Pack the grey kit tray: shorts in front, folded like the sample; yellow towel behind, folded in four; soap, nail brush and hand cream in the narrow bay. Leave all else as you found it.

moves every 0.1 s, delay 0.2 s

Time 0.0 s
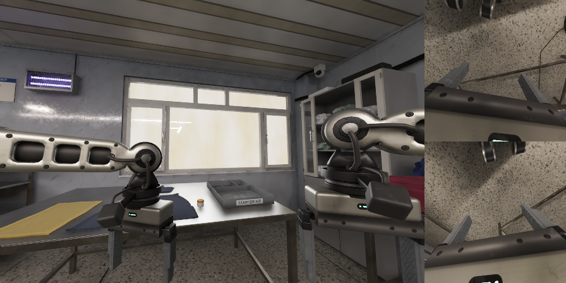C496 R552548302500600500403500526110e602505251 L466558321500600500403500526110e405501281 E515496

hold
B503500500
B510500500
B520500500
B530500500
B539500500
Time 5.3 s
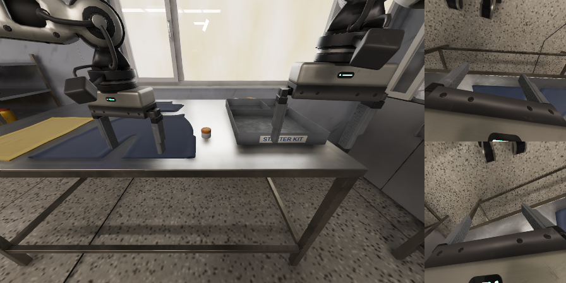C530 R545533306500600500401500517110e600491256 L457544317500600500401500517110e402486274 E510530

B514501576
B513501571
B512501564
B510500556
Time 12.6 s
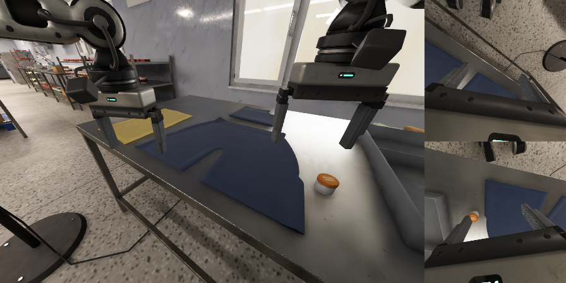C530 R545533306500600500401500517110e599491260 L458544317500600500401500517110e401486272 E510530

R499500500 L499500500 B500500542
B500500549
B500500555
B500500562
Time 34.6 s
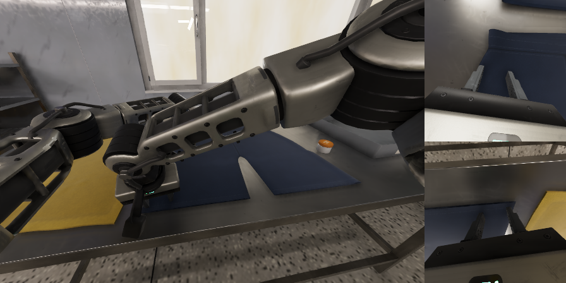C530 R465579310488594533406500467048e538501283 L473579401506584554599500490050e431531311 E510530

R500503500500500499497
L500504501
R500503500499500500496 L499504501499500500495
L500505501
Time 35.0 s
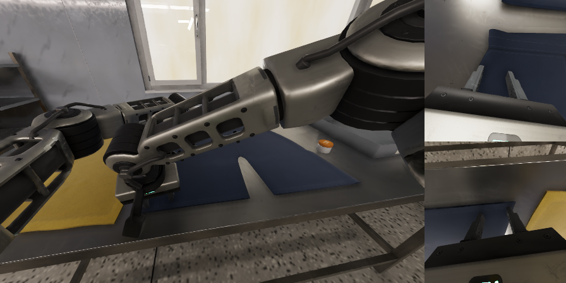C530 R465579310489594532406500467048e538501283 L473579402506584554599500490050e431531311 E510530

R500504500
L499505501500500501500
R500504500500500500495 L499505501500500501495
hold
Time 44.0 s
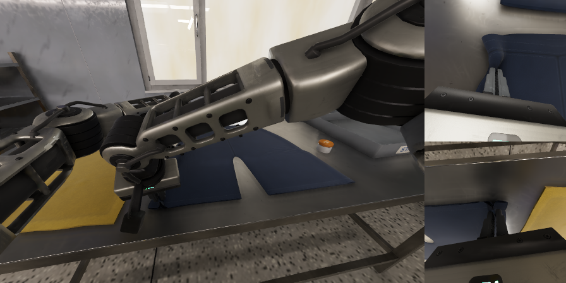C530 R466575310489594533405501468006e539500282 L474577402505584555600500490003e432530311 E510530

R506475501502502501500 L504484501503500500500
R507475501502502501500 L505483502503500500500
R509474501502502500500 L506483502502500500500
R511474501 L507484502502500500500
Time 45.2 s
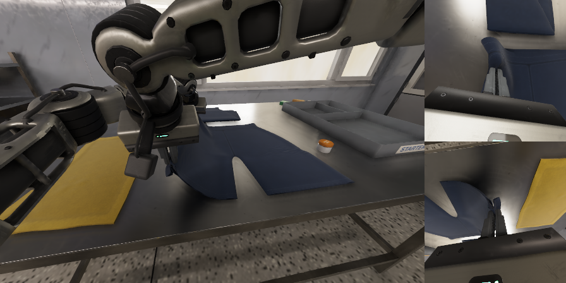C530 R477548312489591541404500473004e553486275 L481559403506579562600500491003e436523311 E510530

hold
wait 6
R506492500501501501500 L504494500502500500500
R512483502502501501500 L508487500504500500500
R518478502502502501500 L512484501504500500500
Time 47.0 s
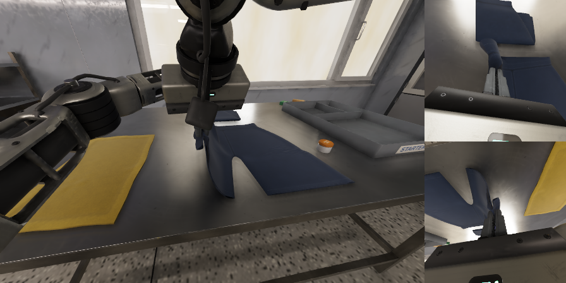C530 R496531315489588547402500478004e571482269 L493549405507572569600500491003e445519311 E510530

R531489504502502500500 L518493504503500500500
R527492504502502500500 L516495503503500500500
R522494503 L513496503
R517496502501501500500 L509498503502500500500
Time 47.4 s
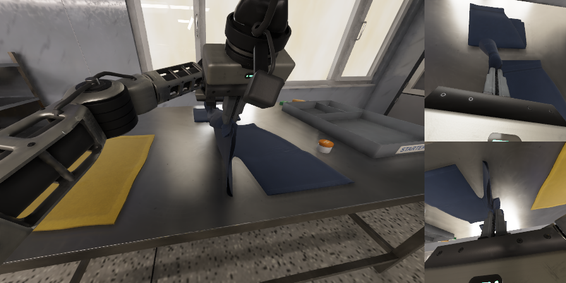C530 R510526317490586550402500480004e583482264 L501545406507569572600500491003e454518310 E510530

R512497502 L508499502
R506498501
hold
R500500499
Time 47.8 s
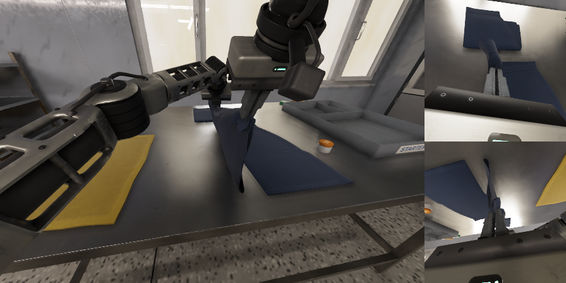C530 R518524318490585552402500482004e589484261 L506544407507568573600501490003e461518309 E510530

hold
hold
L498501501
R498500500 L497501501 B500500498
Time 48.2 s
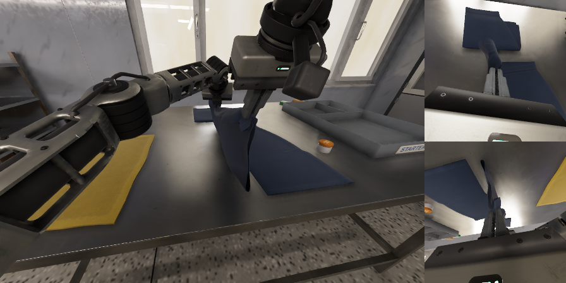C530 R518524318491585552402500482004e589484261 L506544407507568573600500490003e461518309 E510530

L497500501 B500500497
R498500499 L497500501 B500500495
R497499499 L495500501501499500500 B500500494
R496499500500499500500 L493500501 B500500493
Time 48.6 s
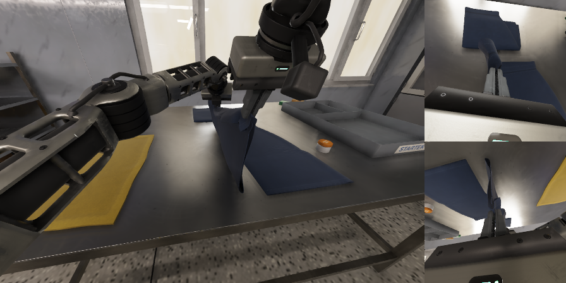C530 R518524319491585552402500482004e589484261 L506544407507568573600500490003e460518309 E510530

R495499500 L491500501500499500500 B500500492
R494500500500499500500 L490500501500498500500 B500500490
R493500500500498500500 L488500501 B500500489
R492500501 L486501501501498500500 B500500488
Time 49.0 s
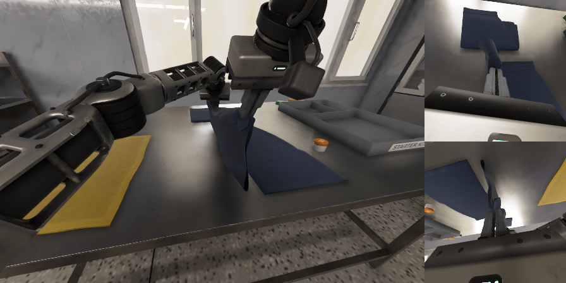C530 R517524319490585552402500481004e588484262 L504544407506567574600500492003e457518310 E510530

R491500501500498500500 L484501501501498500500 B500500487
R490500501500498500500 L483500501500497500500 B500500485
R490500500500497500500 L481500500500497500500 B500500484
R489500500500497500500 L480500500500497500500 B500500483
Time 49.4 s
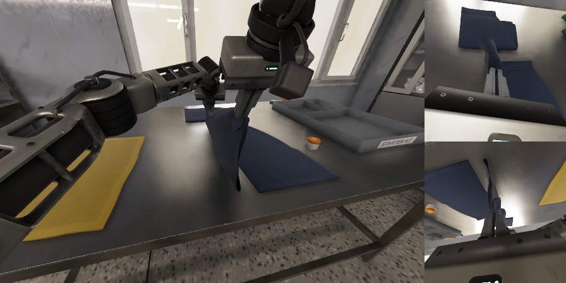C530 R514524319489585552403500478004e586484263 L498544407504567574600500495003e451517311 E510530

R487499501500497500500e492497502 L477501500500497500500 B500500483
R486499501500497500500 L476501500500497500500 B500500482
R486500500499496500500 L475501499501496500500 B500500480
R486500500499496501500 L474500499501496500500 B500500479
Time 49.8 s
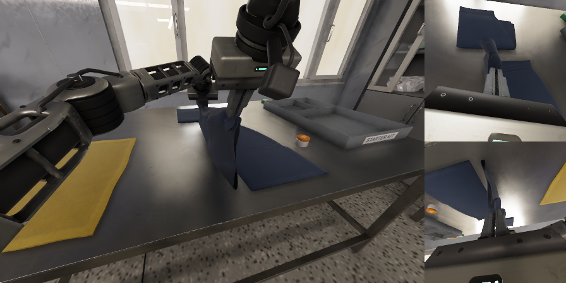C530 R510524320487585551403501474004e584484265 L490544407501567574600500499003e446517310 E510530

R485500500500496501500 L474500498500496501500 B500500479
R483499500500496500500 L471500498500496501500 B500500479
R483499500500496500500 L470501497500495500500 B500500478
R483500500500496500500 L469501497500495500500 B500500477
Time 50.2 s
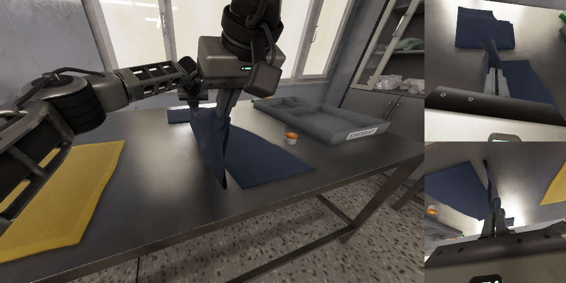C530 R504524320483585550405500469004e580484267 L480544406497567574600500504003e437516310 E510530

R483500499500496500500 L469501496500495500500 B500500476
R482500499500495500500 L468500495500495500500 B500500475
R482500499500495500500 L467500495500495500500 B500500475
R482500499500495500500 L466501494500495501500e477497491 B500500475
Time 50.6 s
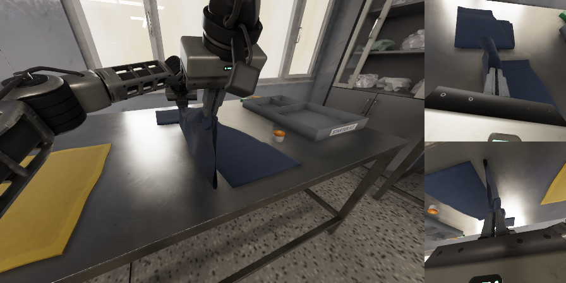C530 R498524320481585549407500463004e576484269 L468544405492567573599500511003e428516308 E510530

R480500498500495500500 L465501493501495501500 B500500475
R480500497500495500500 L465500492501495500500 B500500475
R480500497500495500500e486498502 L465500492500495500500 B500500475
R480499497500495500500 L466500491500495500500 B500500474
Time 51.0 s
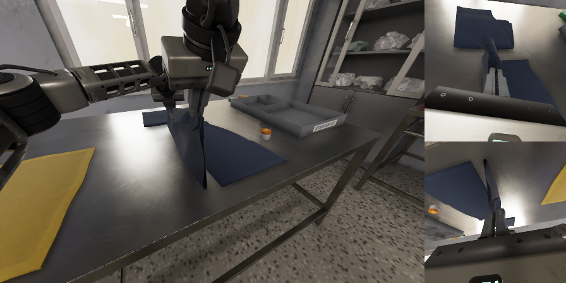C530 R490524320477585547410500456004e571485271 L455544402487567573598501518003e419515305 E510530

R481499496500495500500 L466501490500494500500 B500500474
R481500496500495500500 L466501490500494500500 B500500475
R480500496500495500500 L466501489500495500500 B500500475
R480500495499494500500 L466501488500495501500 B500500475
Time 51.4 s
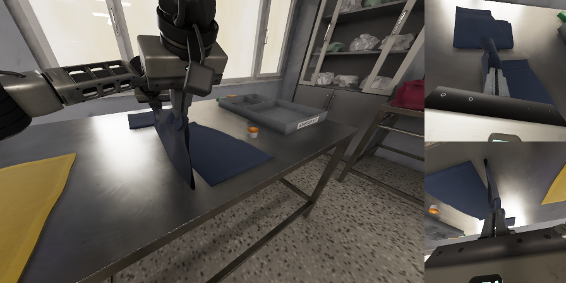C530 R481524319474585546414501449004e564485272 L439544398481567571597500526003e408516300 E510530

R481500495499494500500 L466501487500494501500 B500500475
R482500495500495501500 L467500487500494500500 B500500476
R481500494500495500500 L467501487500495500500 B500500476
R481500494500495500500 L468501487500495500500 B500500477
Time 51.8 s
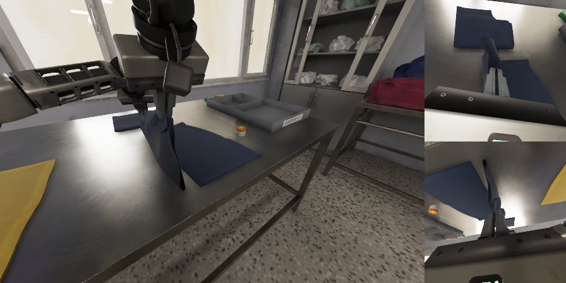C530 R474524317470585543418500442004e559486274 L426544393475567570594500533003e400517294 E510530

R482500494500495500500 L470501486500495500500 B500500477
R483500494500496500500 L470500486501495500500e484501484 B500500478
R483500493500496500500 L471500486501495501500 B500500478
R483500493500495500500 L472501485500495501500 B500500479
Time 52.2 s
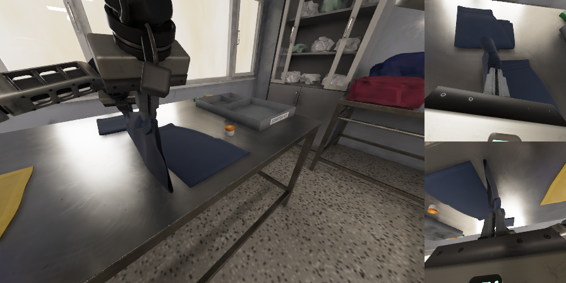C530 R467524316467585541422500437004e555486275 L415544388471568568592500539003e394519289 E510530

R484500494500495500500 L473501485500495500500 B500500480
R485500493500496500500 L474500485500496500500 B500500481
R485500493500496501500 L475500486500496500500 B500500482
R486500493500496501500 L477501486500496501500 B500500483
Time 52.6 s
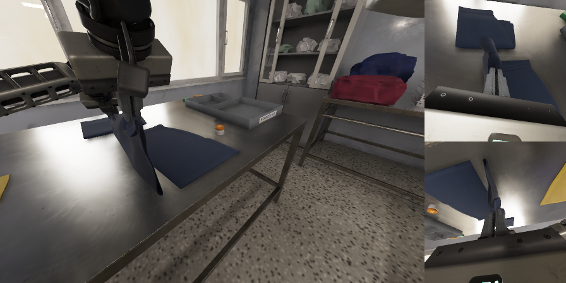C530 R460524313465585539427501432004e549487275 L402544381466567566589500546003e387520282 E510530

R487500494499496500500 L478501486500496501500 B500500484
R488500494499497500500 L479501487500496500500 B500500485
R488500494500497500500 L480500488500496500500 B500500486
R489500494500497500500 L482500488500497500500 B500500487
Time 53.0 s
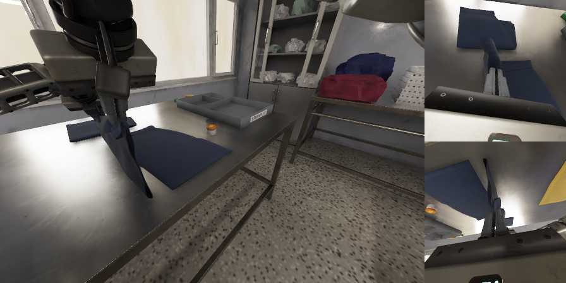C530 R454524311462585536431500427004e545488275 L393544375462567564586500551003e383523277 E510530

R490500494500497500500 L483500488501497501500 B500500489
R491500494500497500500 L484501489501497501500 B500500490
R492500495 L486501490500497500500 B500500491
R493500495500498500500 L488500491500498500500 B500500492
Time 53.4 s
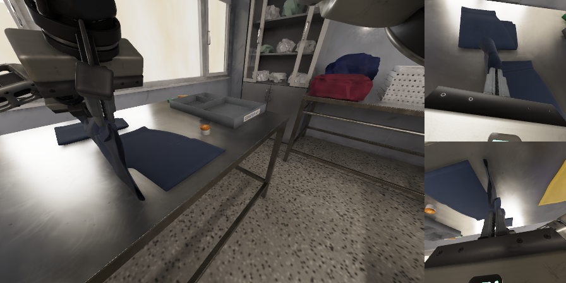C530 R451524309461585535434500425004e542489276 L387544371460567562584500554003e381524273 E510530

R493500495500498500500 L489500492 B500500494
R494500496 L490500493500498500500 B500500495
R495500497500499500500 L492501495 B500500496
R496499497 L494501496
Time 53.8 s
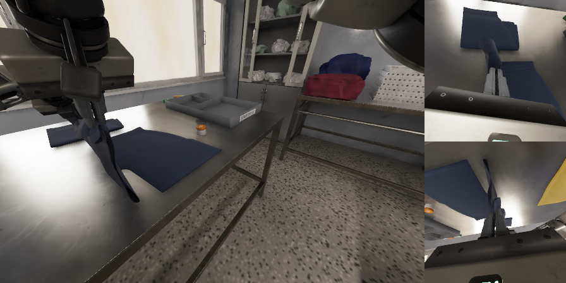C530 R448524307459585534436500423004e540489275 L382544367458567561583500556003e379526269 E510530

R497499497499499500500 L494501496500499501500 B500500499
R497500497 L495500496
L497500498
R498500498 L497501498
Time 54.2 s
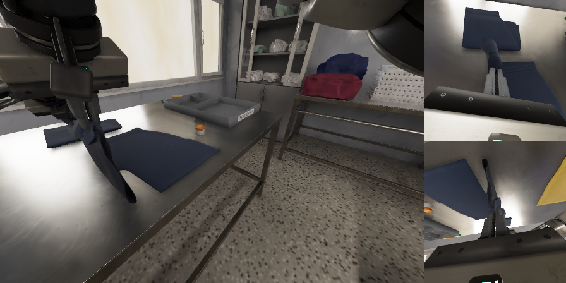C530 R446523306459585533438500422004e539489275 L379544365457568560581500558003e378527268 E510530

hold
hold
hold
R500500500 L500500500
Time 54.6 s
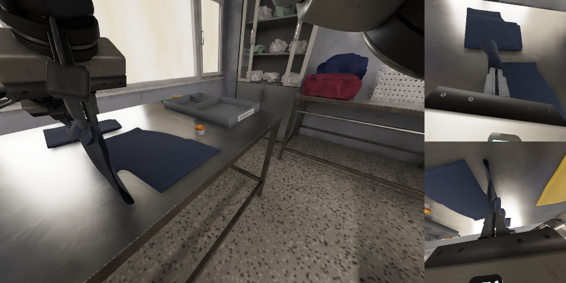C530 R446524306459585533438500422004e538490275 L378544364457568560581500558003e378527267 E510530

hold
hold
hold
hold
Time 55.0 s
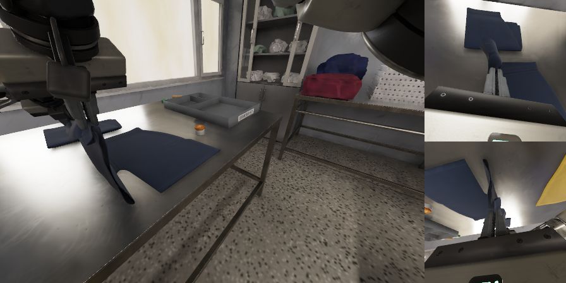C530 R446524306459585533438500422004e538490275 L378544364457568560581501558003e378527267 E510530

hold
hold
hold
hold
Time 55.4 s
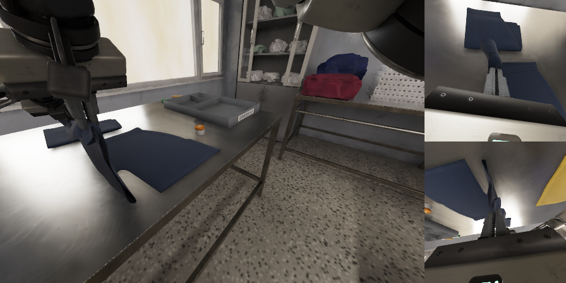C530 R446524306459585533438500422004e538490275 L378544364457568560581500558003e378527267 E510530

hold
hold
hold
hold
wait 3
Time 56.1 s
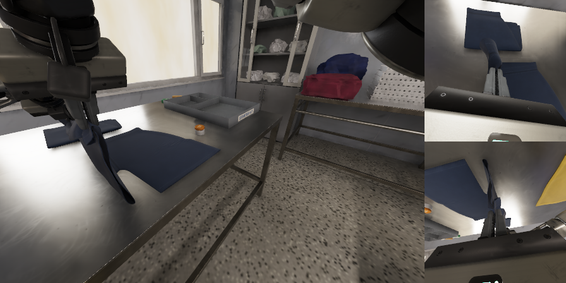C530 R446524306459585533438500422004e538490275 L378544364457568560581500558003e378527267 E510530

hold
R505498505500501501500 L506499507
R510496511 L513497513499500501500
R515495517500502502500 L515496515498500503500
R516496519499502502500 L512497514498499504500
R519496522499503502500 L511498515498499504500
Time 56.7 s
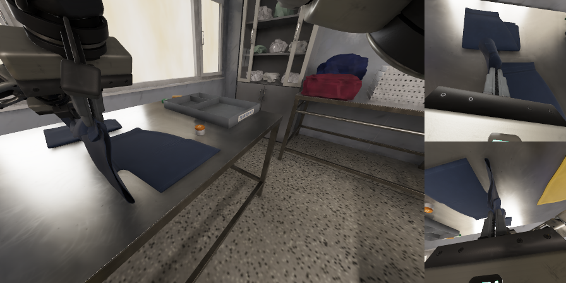C530 R448523309458585533437499422004e541490276 L382543368456568559581502558003e380525272 E510530

R522497526499503502500 L513498517497499505500
R525499529499503503500 L515499518497498505500
R526501531499503503500 L516501519496498506500
R526504531499504503500 L515503519496498506500
